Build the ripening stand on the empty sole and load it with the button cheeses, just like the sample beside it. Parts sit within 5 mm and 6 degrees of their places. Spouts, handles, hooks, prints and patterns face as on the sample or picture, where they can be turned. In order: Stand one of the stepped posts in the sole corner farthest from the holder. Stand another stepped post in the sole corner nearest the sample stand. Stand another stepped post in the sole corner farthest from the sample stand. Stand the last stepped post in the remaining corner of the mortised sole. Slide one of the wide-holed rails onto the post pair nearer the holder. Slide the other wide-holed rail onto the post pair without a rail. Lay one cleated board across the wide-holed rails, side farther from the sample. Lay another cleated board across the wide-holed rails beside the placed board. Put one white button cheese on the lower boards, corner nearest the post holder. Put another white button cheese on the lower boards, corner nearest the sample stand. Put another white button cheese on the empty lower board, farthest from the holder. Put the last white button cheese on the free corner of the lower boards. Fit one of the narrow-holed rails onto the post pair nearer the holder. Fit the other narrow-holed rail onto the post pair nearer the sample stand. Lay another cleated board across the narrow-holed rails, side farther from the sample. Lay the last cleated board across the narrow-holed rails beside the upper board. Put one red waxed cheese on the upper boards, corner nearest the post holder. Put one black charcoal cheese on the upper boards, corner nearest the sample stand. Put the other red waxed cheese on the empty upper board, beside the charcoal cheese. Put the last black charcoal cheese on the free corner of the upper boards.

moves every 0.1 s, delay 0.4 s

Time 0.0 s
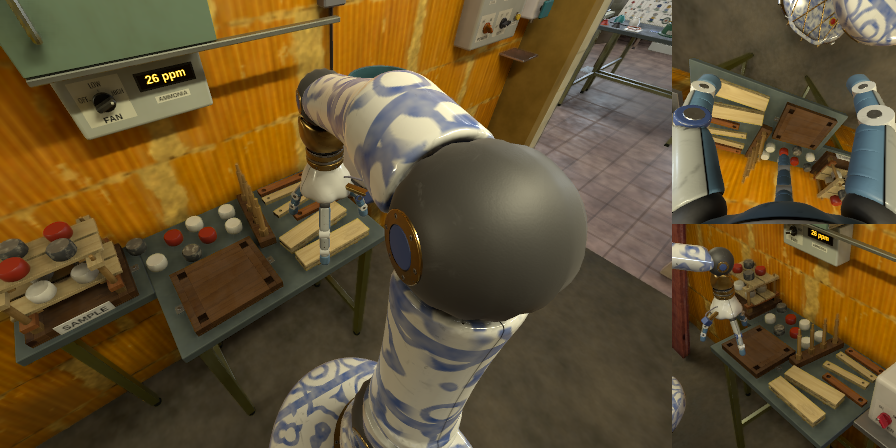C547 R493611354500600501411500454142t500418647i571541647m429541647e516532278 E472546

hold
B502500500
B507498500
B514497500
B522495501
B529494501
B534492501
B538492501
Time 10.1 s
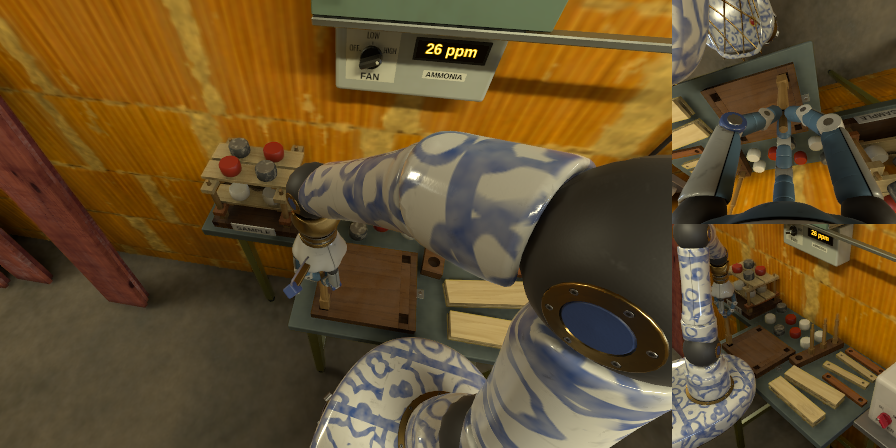C556 R490641317500600500444500583004t500489646i508505646m492505646e531531265 E518555

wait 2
R501503501502500501500
R502506501503500501500
R502506501
R500504501501500500500
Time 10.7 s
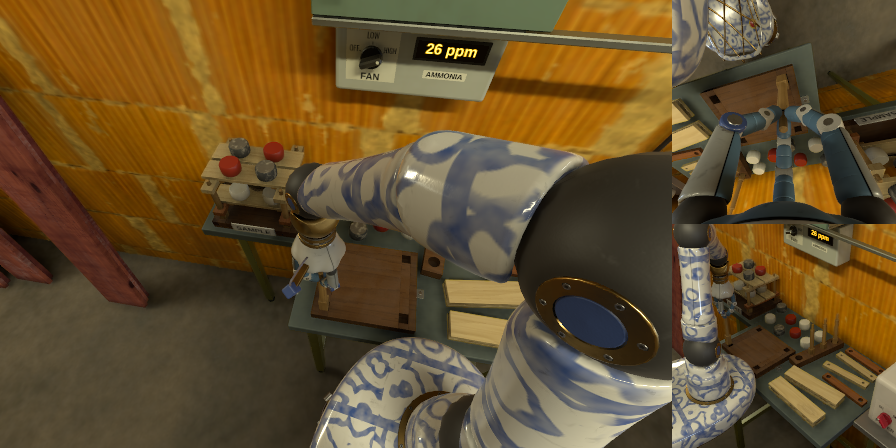C556 R489641317500600500445500583004t500489646i508505646m492505646e530531265 E518555

R500504500
R500504499
R500505500
R500506500
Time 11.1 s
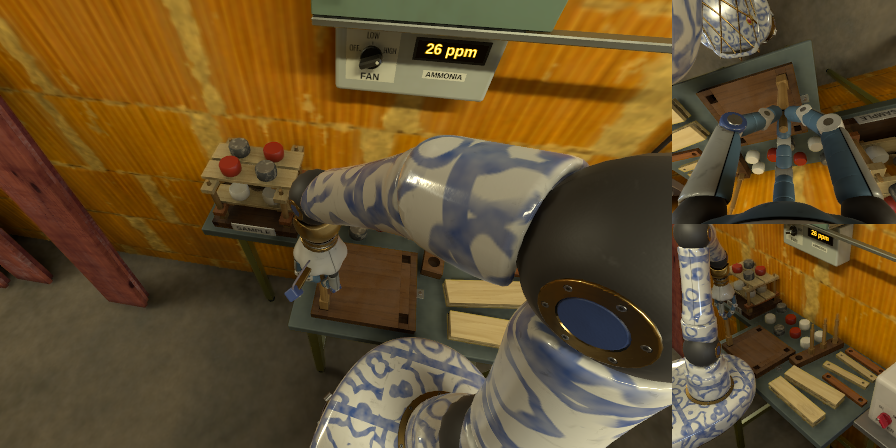C556 R490643317499600502444498583004t500489646i508505646m492505646e530531265 E518555

hold
hold
R501503500
hold
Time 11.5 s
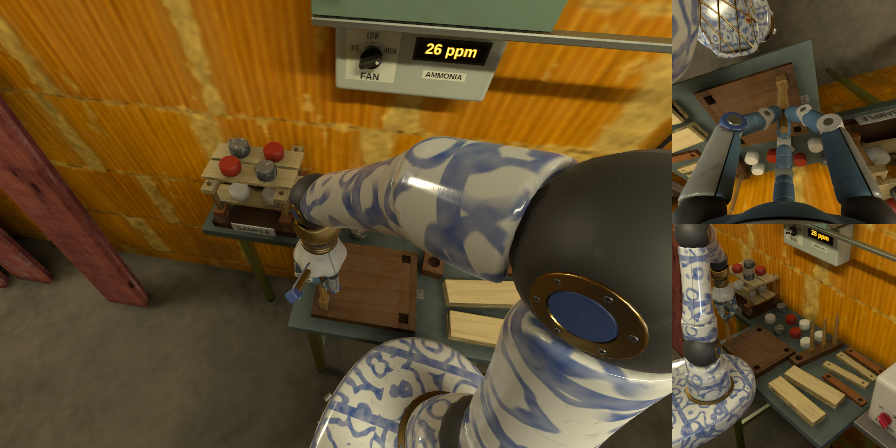C556 R490644318499600503445497583004t500489646i508505646m492505646e530532266 E518555

R501504500t500509495i488492492m512492492
R500508500t500512494i486491490m515491490
R500513500500500500500i485491490
R501517500
R501518500
R501517499
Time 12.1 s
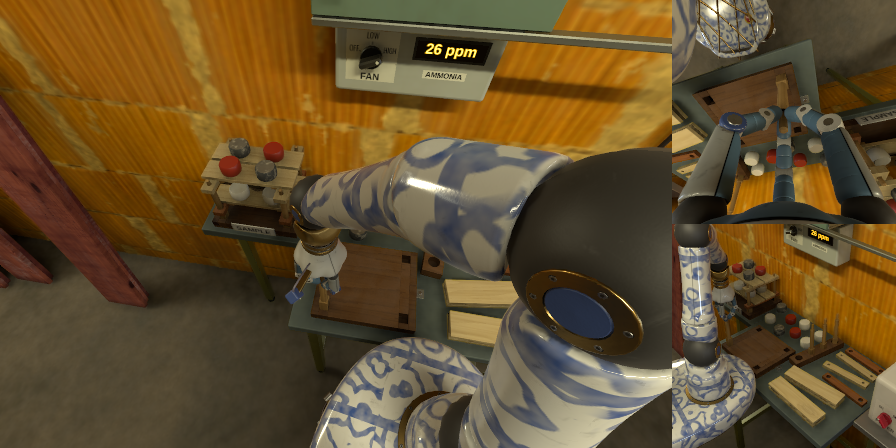C556 R490645318499600503445497583004t500489646i508505646m492505646e530532266 E518555

R500514499
R501515499
R501514500
R501510500
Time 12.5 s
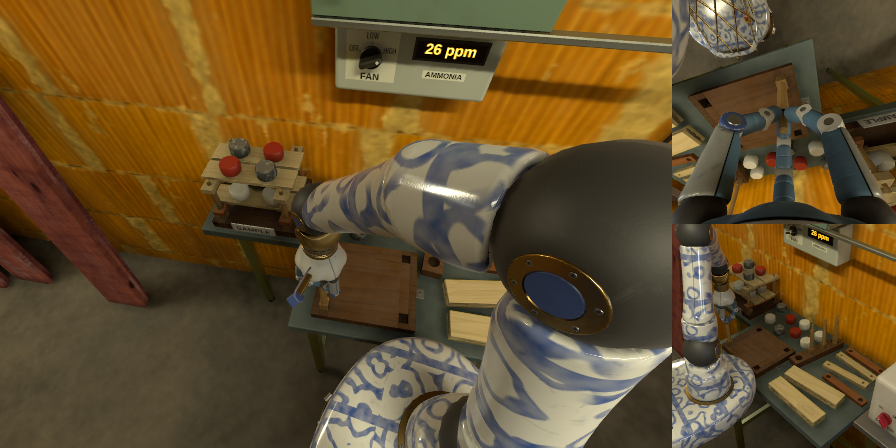C556 R490649318499600503445497583004t500489646i508504646m492504646e528533269 E518555

R501505500
R501503500
R500503500
hold
hold
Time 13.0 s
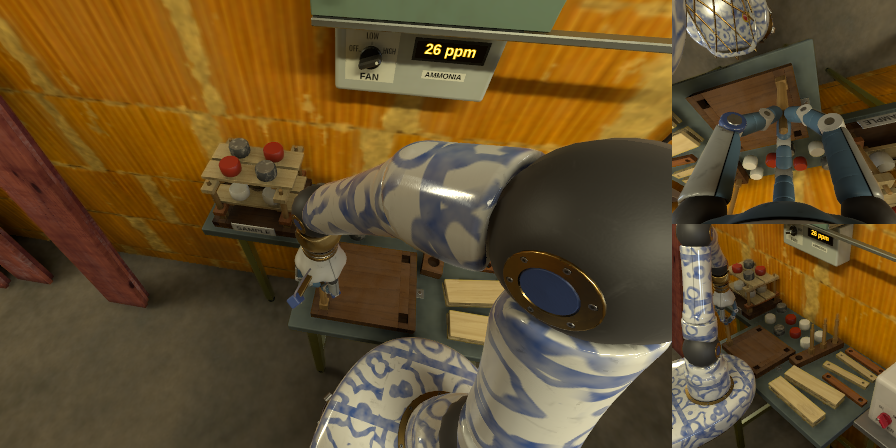C555 R490649318499600504445496583004t500489646i508504645m492504645e528533269 E518555

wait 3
R500502500t500506497i492495496m508495496
R500501500t500501500i499500500m501500500
Rt500499500i501500500m499500500
R501501500t500498500i501501500m499501500
R501500501t500498499i502501499m498501499
R500497501t500497500i502501500
R500488500t500491500i509505500m492505500
R500478500i509505501m491505501
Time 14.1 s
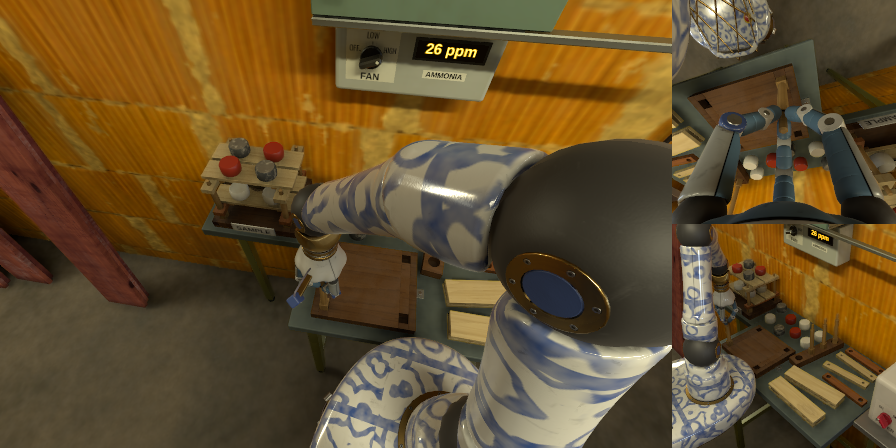C556 R490649318499600503445497583006t500488646i509505646m491505646e528532269 E518555

R503474502
R509475505
R522479513499501500500i502501500
R535483521
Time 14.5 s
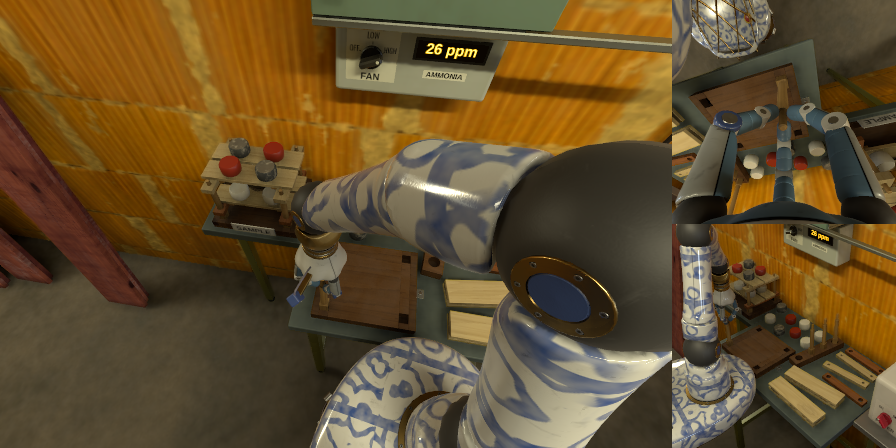C556 R490647318499600503445497583015t500483646i512507646m488507645e529532267 E518555

R544489526500501500500
R548493528500502499500
R549496528
R549499528499502499500
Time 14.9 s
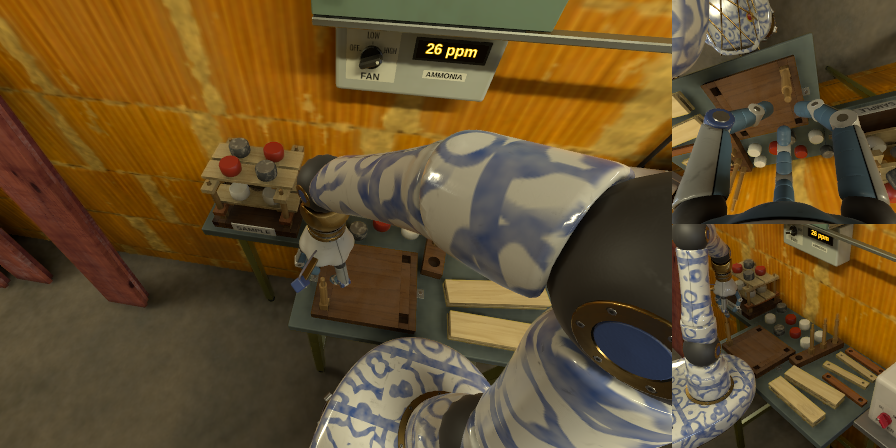C556 R495636320499600503445497583029t500477646i519511647m481511646e533530262 E518555

R549500529
R549501529
R549502528500501499500
R549503528500502499500
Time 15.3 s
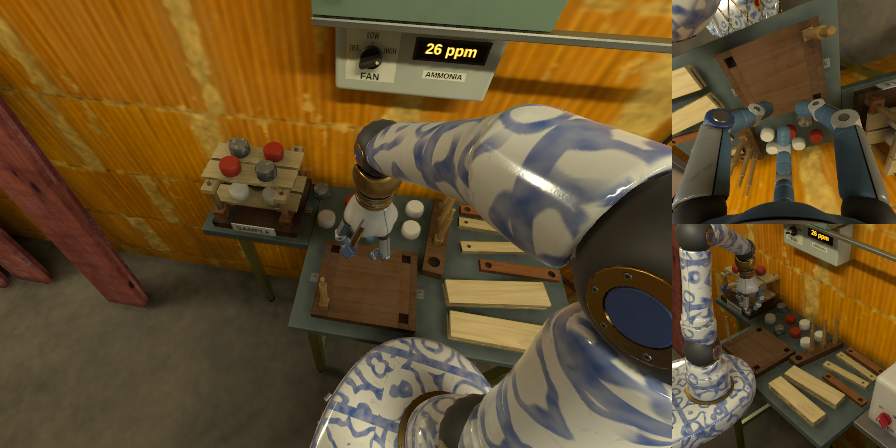C556 R512633330499600502447498585029t500477646i520512646m481511646e537530263 E518555

R548505529e505509526
R548506528500502499500
R547507527
R543509525501502500500
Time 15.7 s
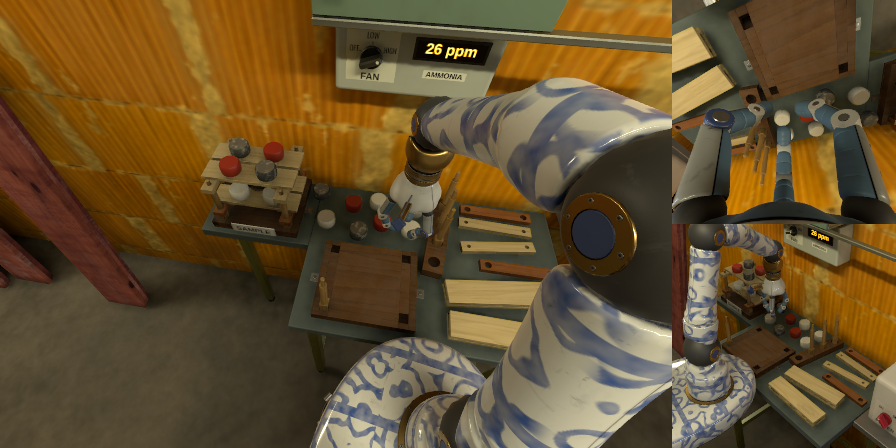C556 R536633343499600501448499586029t500477646i520512646m481511646e539532272 E518555

R532510519
R519508512
R509505506500500499500
hold
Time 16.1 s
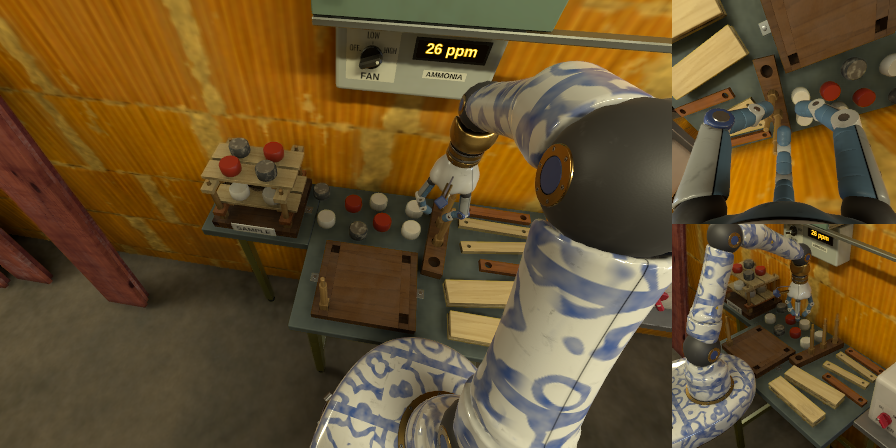C556 R556635355499600500450500587029t500477646i520512646m481511646e543537284 E518555

R501501501
R500500500
hold
hold
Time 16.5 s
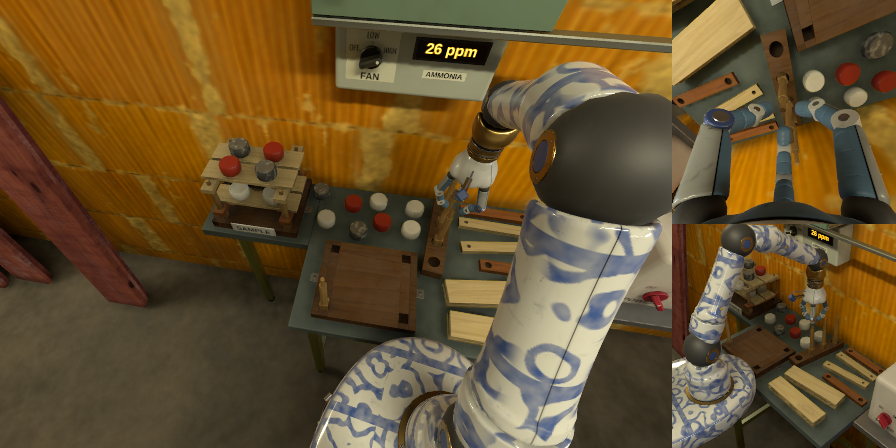C556 R566639361499600500451500587029t500477646i520512646m481511646e546541291 E518555

hold
R500510499t500504500i496498500m504498500
R500520498
R500522499i496498500m504498500
R500519499t500504501i496497500m504497500
R500510500i496497500m504497500
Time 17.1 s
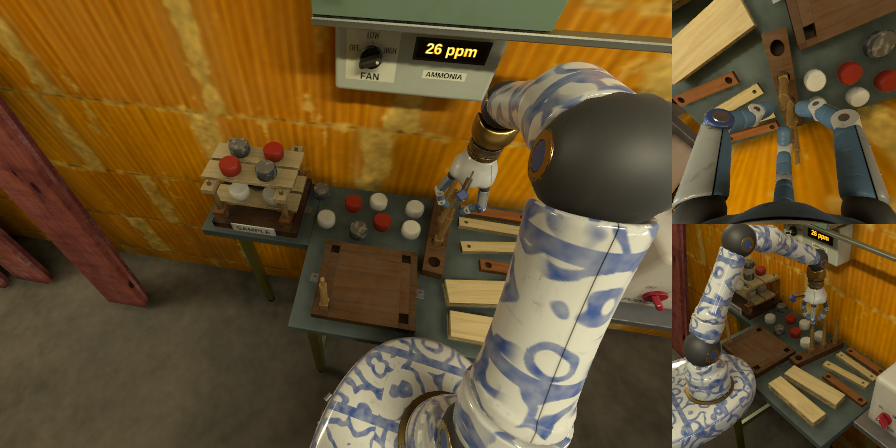C556 R567639361500600500451500587029t500477646i520512646m481511646e546541291 E518555

R500503500t500504500i496497500m504497500
Rt500506500i495498500m505498500
Ri495498500m505498500
Rt500505500i495498500m505498500
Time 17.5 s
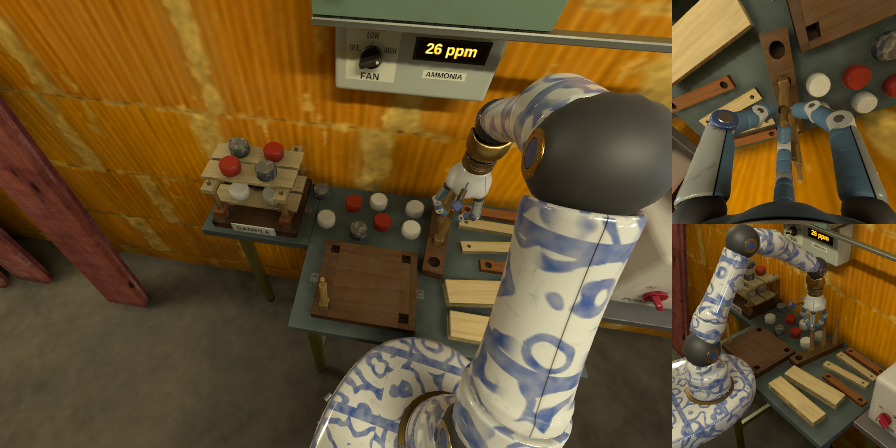C556 R567646361500600500451500587021t500481646i516510647m484509647e547543294 E518555

R500499500t500502499i499499499m501499499
R500491500t500504498i495497497m505497497
R500482500t500507496i491494494m509494494
R498477500t500509495i489493493m511493493
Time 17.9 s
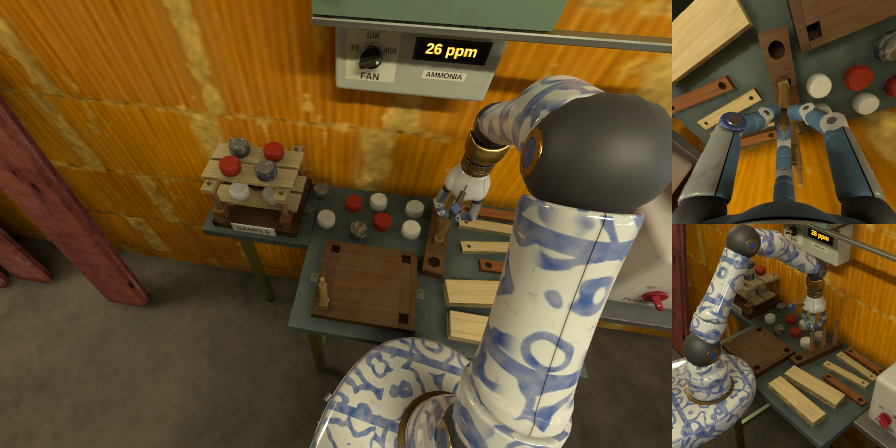C556 R567648361500600500451500587008t500488647i511506647m490506647e547543294 E518555

R494476500
R481480499500499500500
R466485497t500508496
R453491496
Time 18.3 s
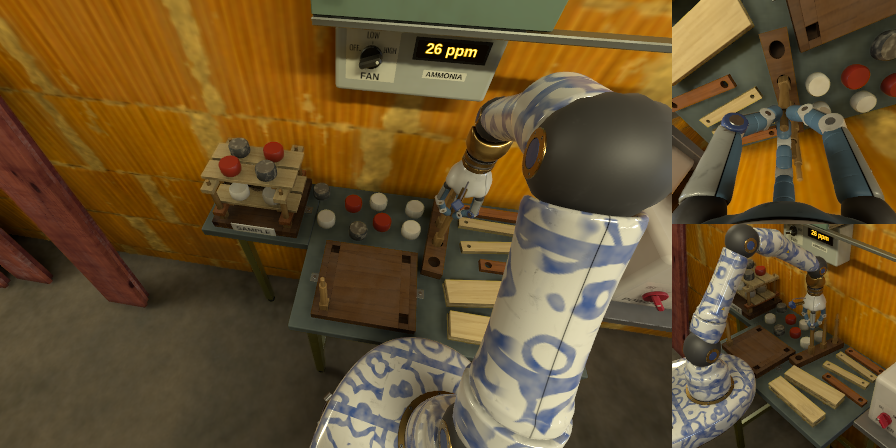C556 R567644360500600500451500587005t500489647i509506646m491505647e547542293 E518555

R447494496
R445497497500499500500
R445499496
R445501496
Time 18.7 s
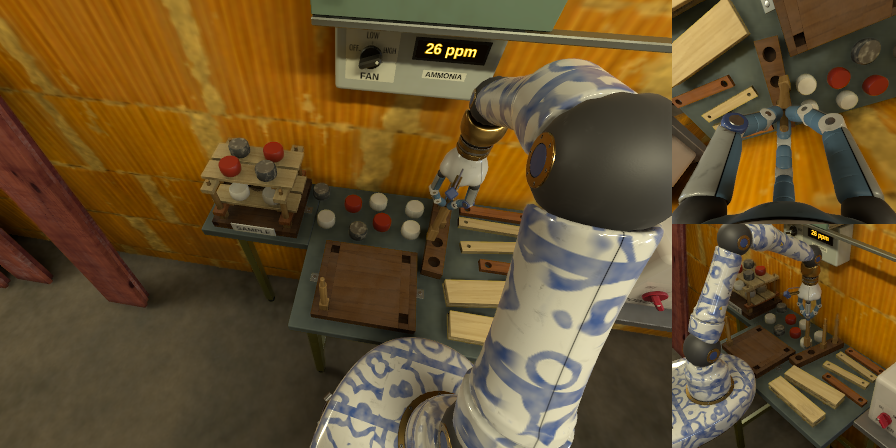C556 R561637360500600500451500587004t500490646i509505646m491505646e544539288 E518555

R445502496500499501500
R445504496
R446505496
R449507496500499500500e479506505
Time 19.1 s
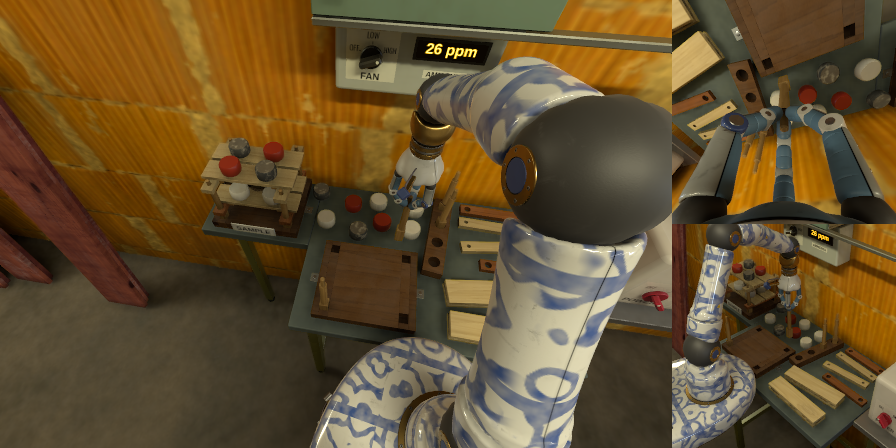C556 R538634359501600500450500587004t500490646i509505646m491505646e537538285 E518555

R455509497
R468510498
R483509499
R494506499
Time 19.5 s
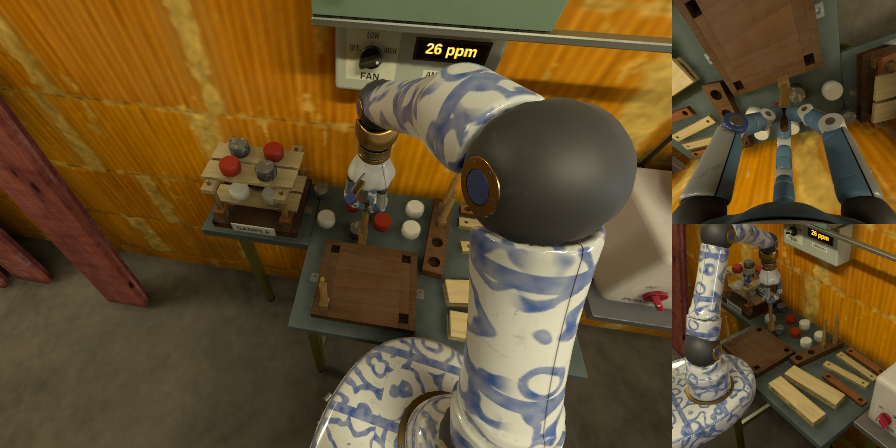C556 R512636357500600500449500586004t500490646i509505646m491505646e530539286 E518555

R498503499
hold
hold
hold
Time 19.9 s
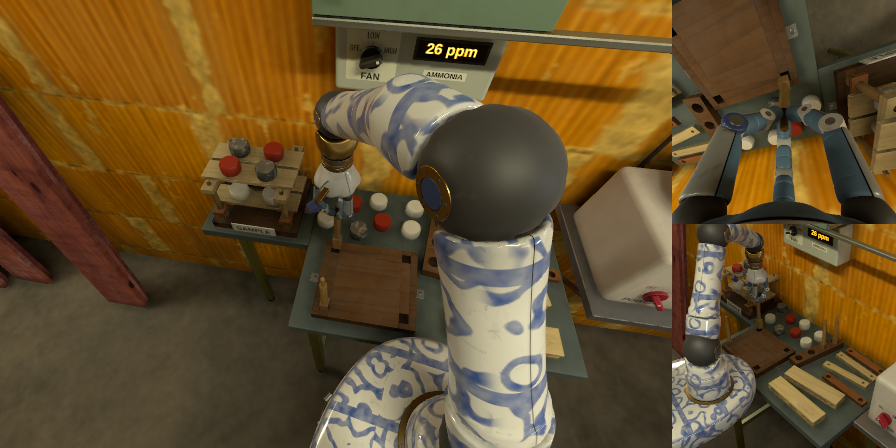C556 R498640357501600500449500586004t500490646i509505646m491505646e523542288 E518555

hold
hold
R501502500500498500500
R501504500499497500500
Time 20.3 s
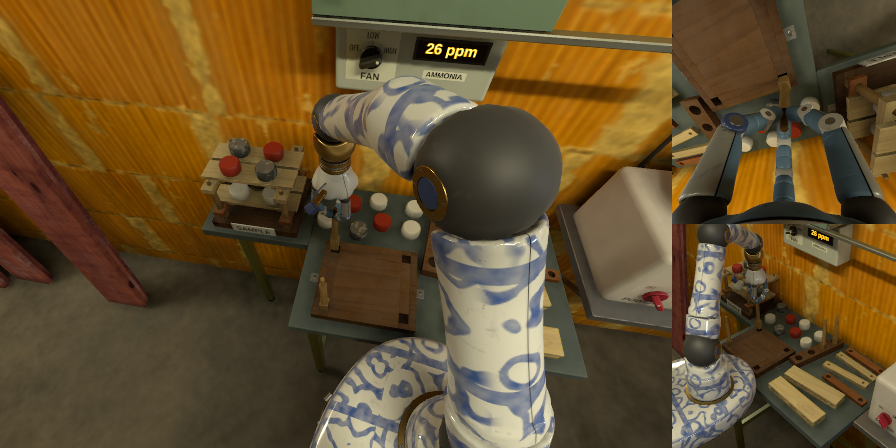C556 R497641356500600500448500586004t500490646i509505646m491505646e523542289 E518555

R501504500
R500503500
R500503500
R500504500
R501505500
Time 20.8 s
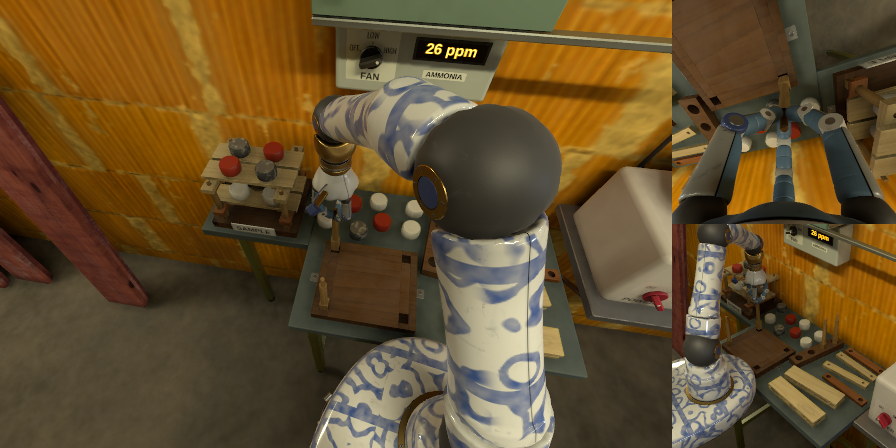C556 R497642356500600500446500584004t500490646i509505646m491505646e523542289 E518555

R501505500
R500504500
hold
hold
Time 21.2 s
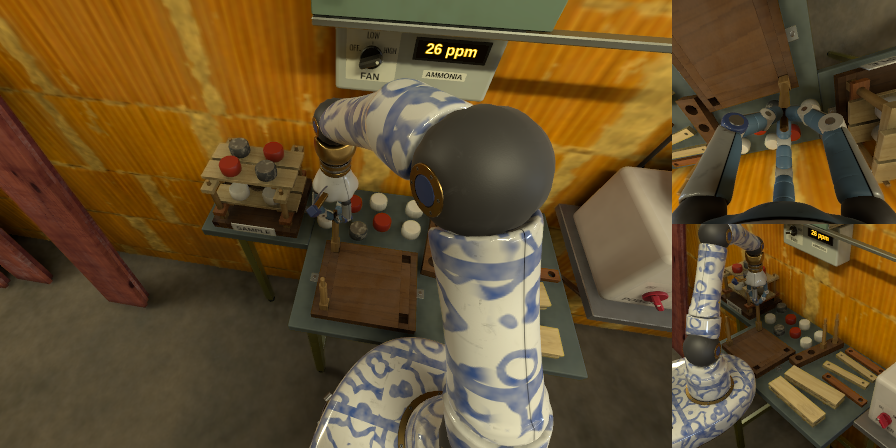C556 R497643357500600500446501584004t500490646i509505646m491505646e523543290 E518555

hold
R500508500t500511494i486492492m514493492
R500513500t500512494i485491491m515492491
R500516499
R500518499
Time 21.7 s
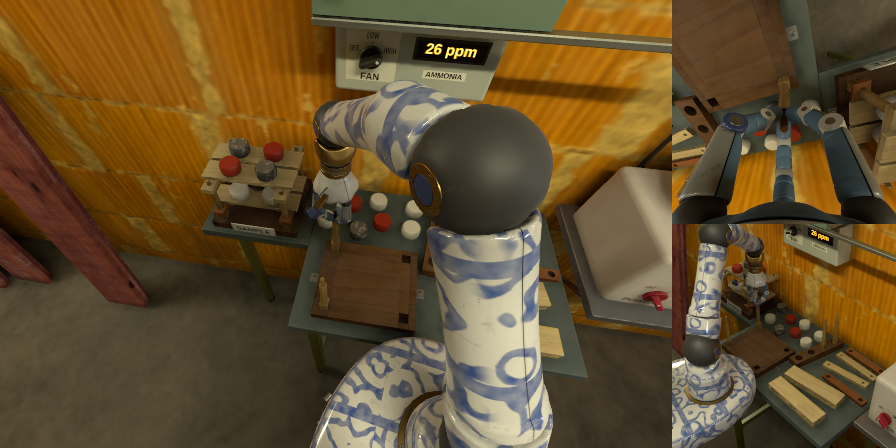C556 R497644357500600500446500584004t500490646i509505646m492505646e523543291 E518555

R500518500
R501516500
R501513499
hold
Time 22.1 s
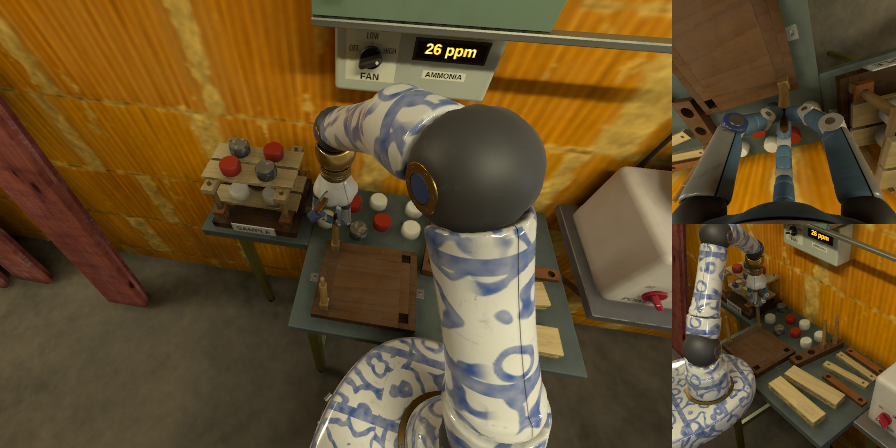C555 R497647357500600500446500584004t500490646i509505646m492505646e522544292 E518555

R500508499499500499500
R500504499
R500502499
hold
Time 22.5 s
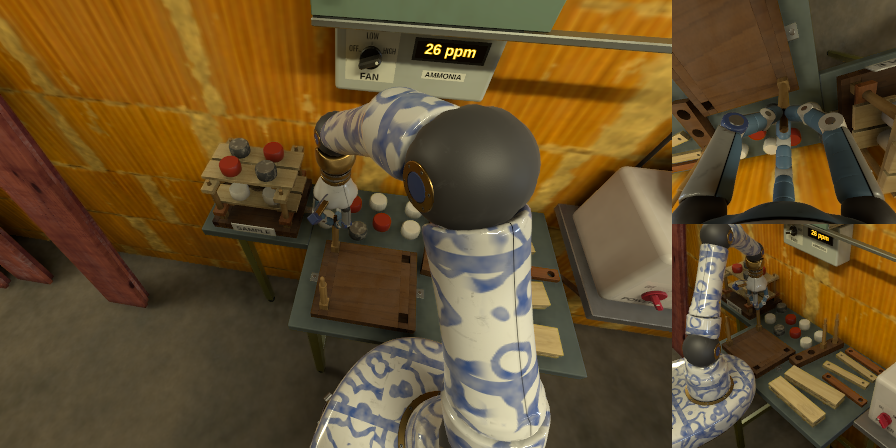C555 R497649357500600501446499584004t500490646i509505645m492504645e522544293 E518555

Rt500512493i484491490m515491490
hold
R501502500
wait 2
Rt500506497i492495496m508496496
R500503499t500501500i499500500m501500500
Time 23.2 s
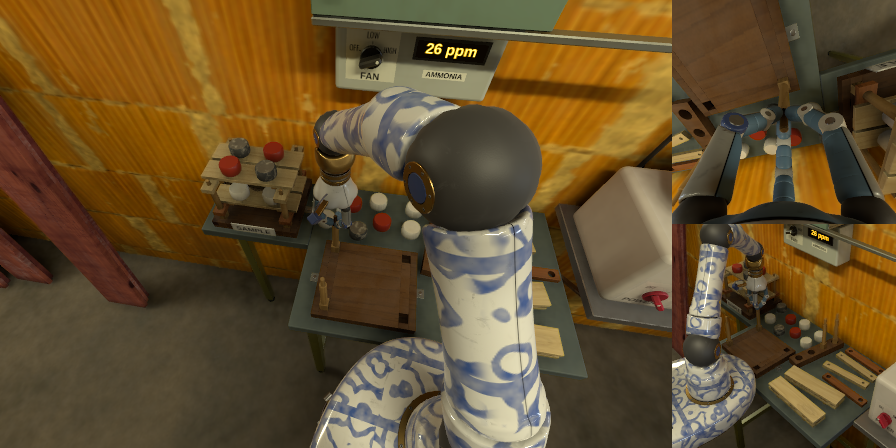C556 R497649357500600500446500584004t500490646i509505646m492504646e522544292 E518555

R500502499t500499500i501500500m499500500
R500500500t500499500i502501500m498501500
R500499500t500498500i502501500
R500497500t500497500i502501500m498501500
R500488500t500491499i507504500m492504500
R501479500t500491500i508505500m491505500
R504475499t500493500
R509476498500501501500m496503501
R523480495500502502500
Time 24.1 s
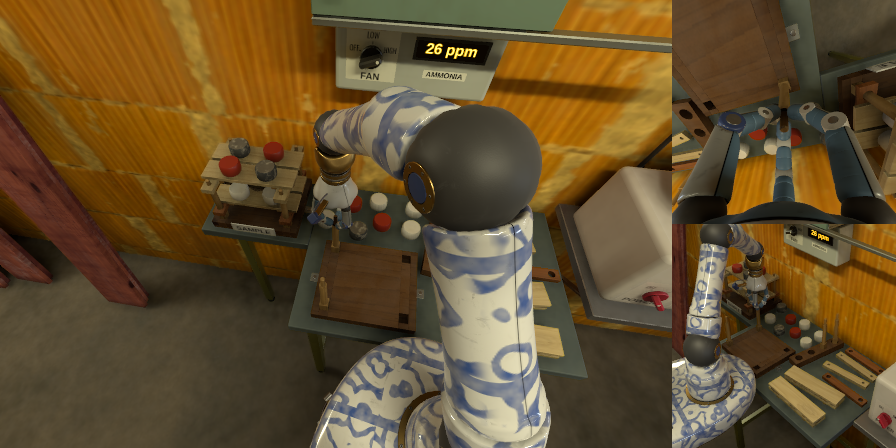C556 R497648356500600500446501584009t500487647i512506646m490506646e522544292 E518555

R539484492500503502500
R549488491500505503500
R554491493499505503500
R556493496499505504500
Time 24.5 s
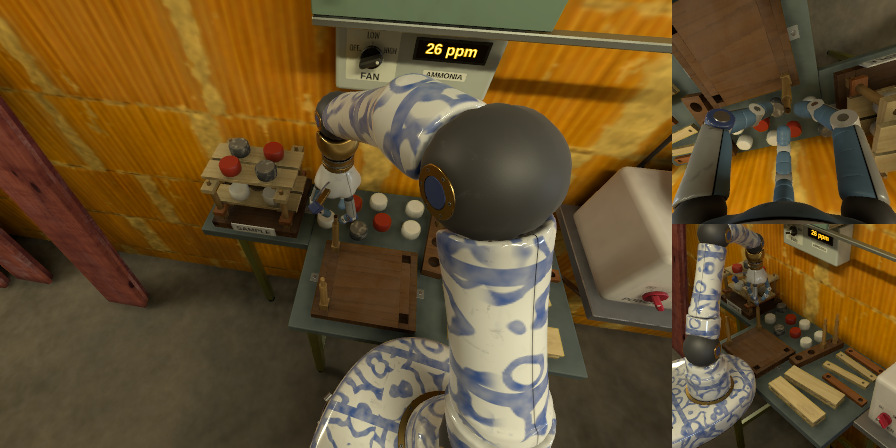C556 R499639356500600500447500585029t500477646i519511646m481511646e525541288 E518555

R556495499500506504500
R556497504500506504500
R555499509500506504500
R554500516500507504500
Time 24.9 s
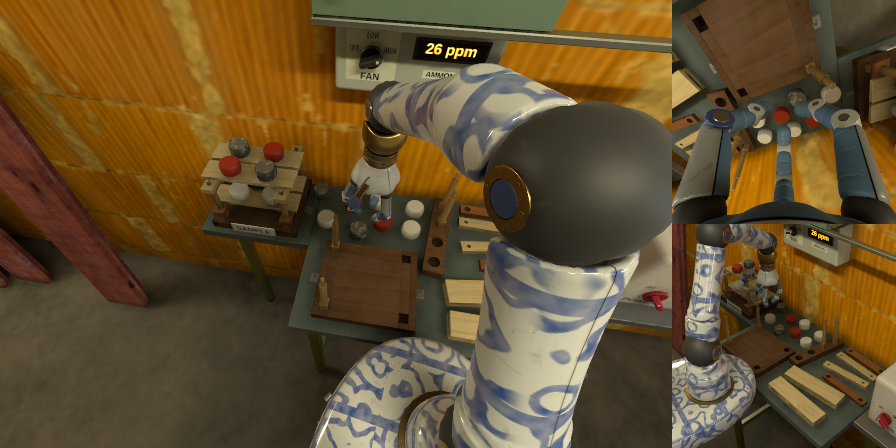C556 R515634353496600501451498587030t500477646i520511646m480511647e534536280 E518555

R552500522501507504500
R548502529501507504500e514515529
R543503534501507504500
R538505540502507504500
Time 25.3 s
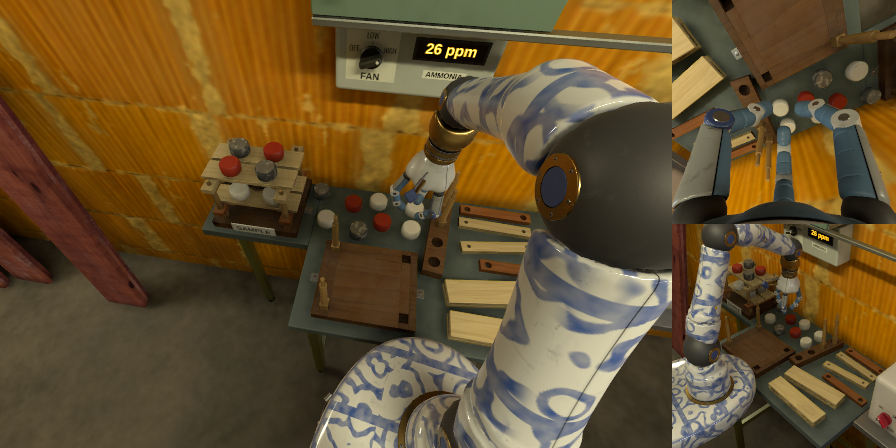C556 R542632354489599501460495591030t500477646i520511646m480511647e541535280 E518555

R534506544502507504500
R528507546502507504500
R521508545502506504500
R513508534502504503500
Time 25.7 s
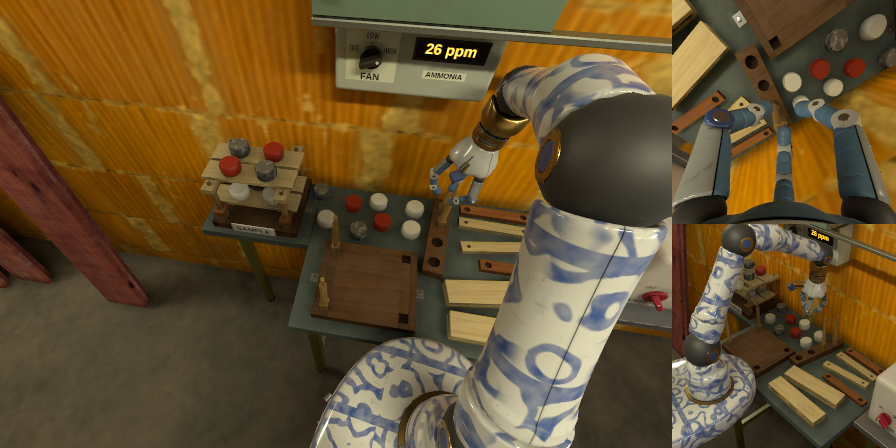C556 R562632365482598503470492595030t500477646i520511646m480511647e548542292 E518555

R507508522
R502504511502501500500
R500502505501501500500
hold
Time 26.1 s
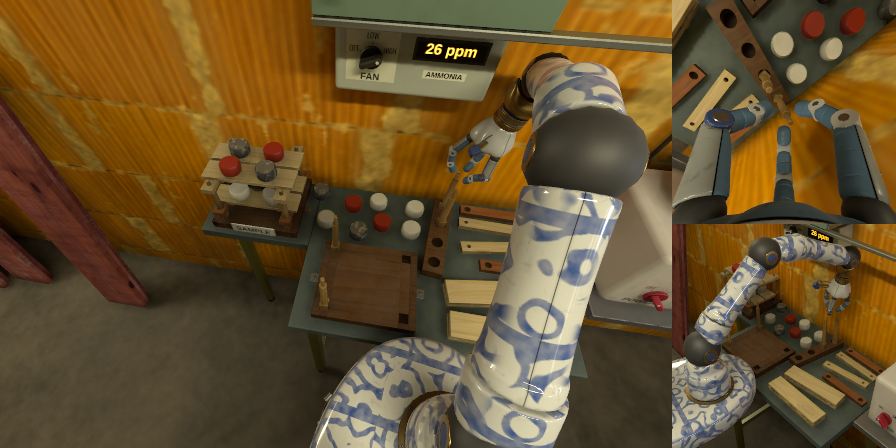C556 R575635384477597506480489597030t500477646i520511646m480511647e558556307 E518555

hold
hold
hold
hold
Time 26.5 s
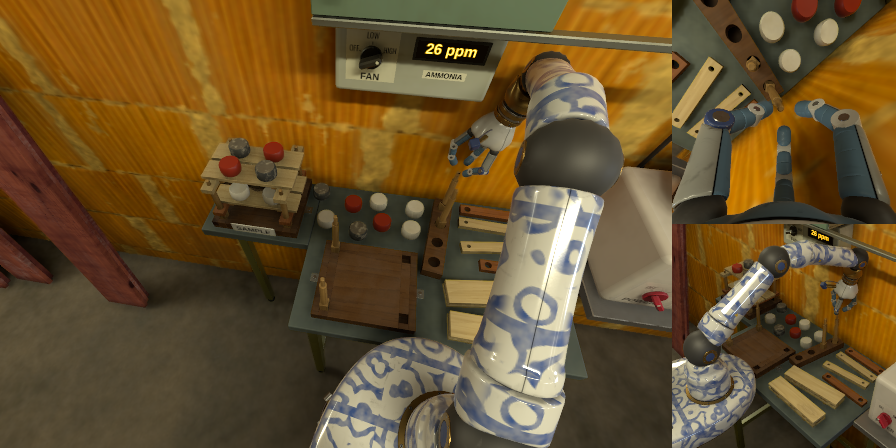C556 R577637390476597508482487597030t500477646i520511646m480511647e560562312 E518555

R500512500t500505500i496498500m504497500
R499524500
R499526500t500505500m505497500
R500521499t500505500i496498500m505497500
R500512499t500505500i496498500m505498500
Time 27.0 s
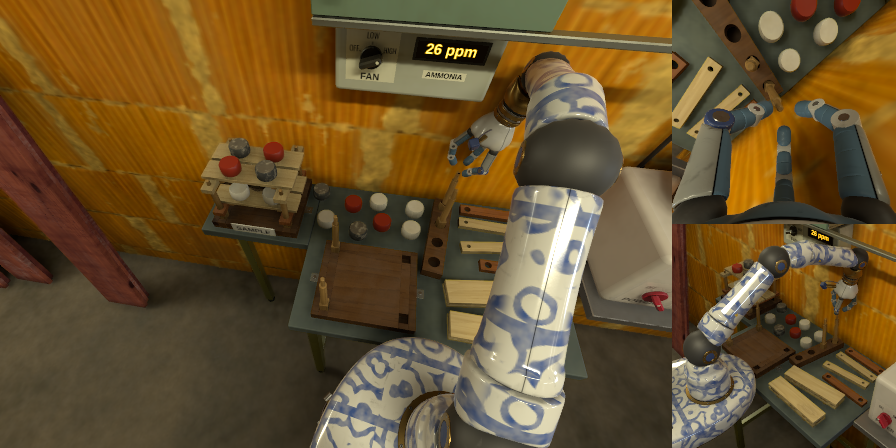C556 R577638390476597508482487598029t500477646i520511646m481511647e560562312 E518555

Rt500505500i496498500m505497500
Rt500505500i496498500m505497500
Rt500505500i496498500m505497499
Rt500505500i496497500m505497499
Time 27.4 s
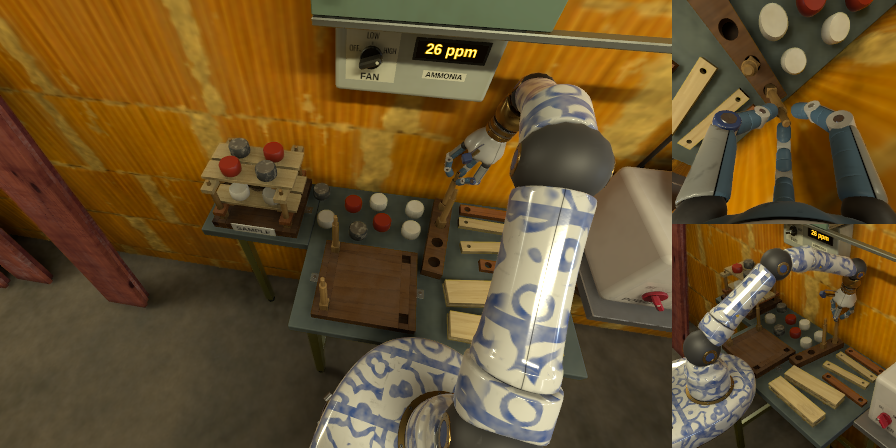C556 R577648390475597508482487598017t500484646i515509646m486508647e561564314 E518555

R501498500t500502499i498498499m503498498
R500490500t500504497i493496496m507496496
R500481500t500508495i489494493m511493493
R502476498500499500500i489494493
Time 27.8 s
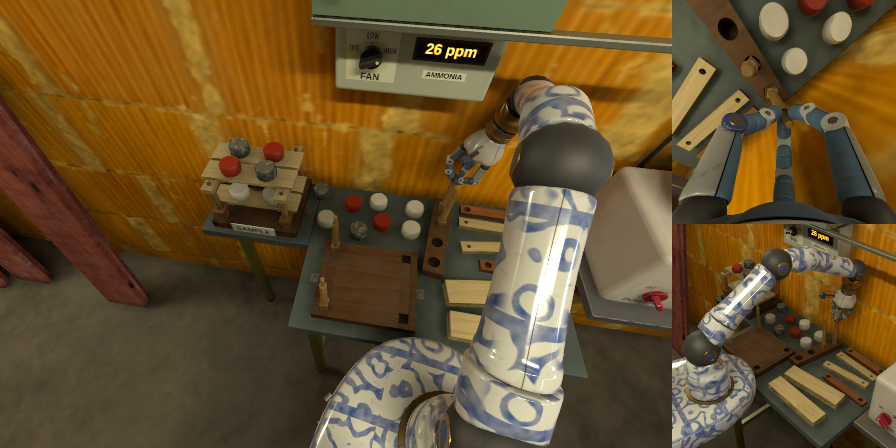C556 R577648390476597508482487598007t500489647i512507647m491505647e561564314 E518555

R505476494500498500500
R513478481500496500500
R521483467500493500500i492494495
R525488457500489499500
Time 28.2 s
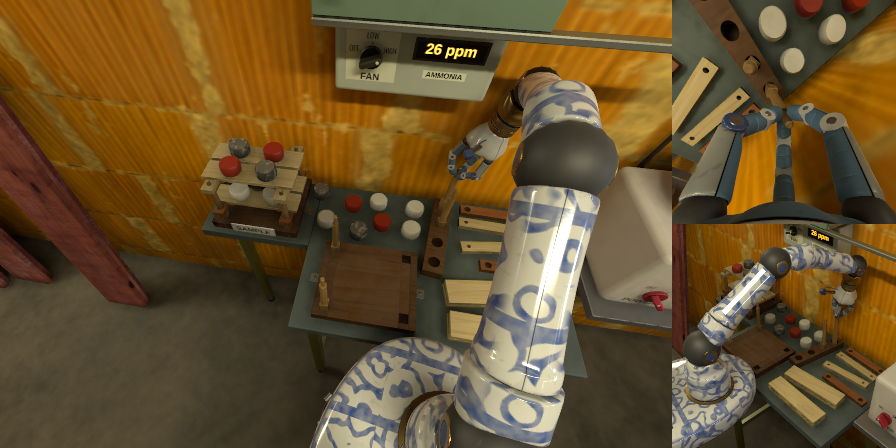C556 R577643390476597508482487598005t500490646i511506646m492505647e561563313 E518555

R523492451499488498500
R517495446499486498500e497475472
R510497444499485498500
R499499444499485498500
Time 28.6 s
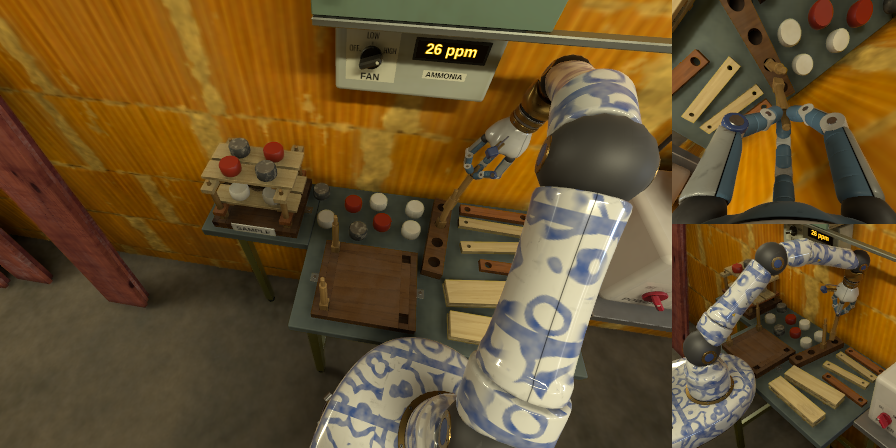C556 R583635380476597507474486596005t500490646i510506646m492504646e562557307 E518555

R490500444499485498500
R480501447499485498500
R472503451499485498500
R464504455499486498500
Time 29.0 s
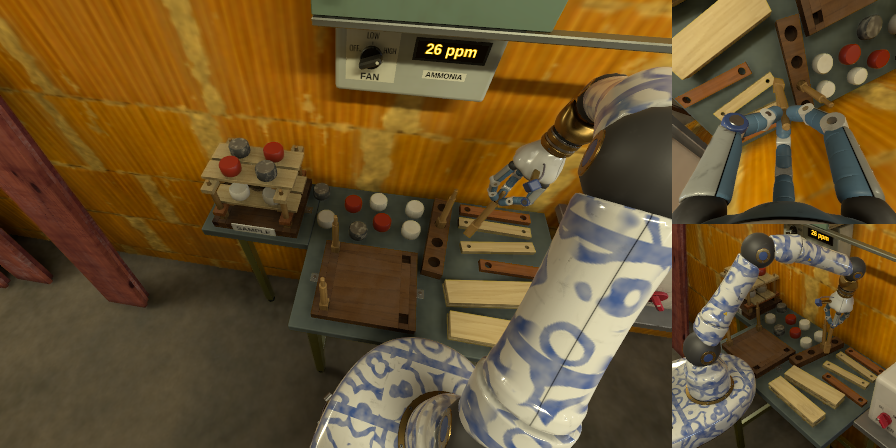C556 R589633360477597503458487590005t500490646i510506646m492504646e561546294 E518555

R458503459499487498500
R455504463499488499500
R453505467499489499500
R450505470499490499500
